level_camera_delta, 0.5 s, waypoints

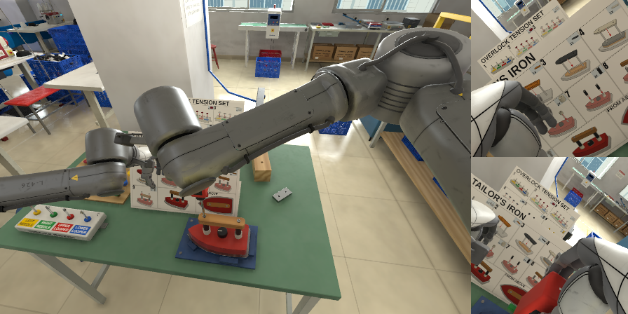R -95 354 362, -1 100 0, 14 0 99, 35, tips 14 24 134, 26 75 135, 7 76 135, -11 46 60. L -253 486 468, 0 100 0, -14 0 -99, 43, tips 14 -21 134, 25 -80 135, 6 -80 135, -11 -43 71. Base. Head 8 40. Camera 687, 0 65 76, 100 0 0

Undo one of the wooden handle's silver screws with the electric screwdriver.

R550480490500499499485t506544482i497477493m499477491r500500500 L500500500500500500501t500501500i500500500m500500500r500500500 B500500500
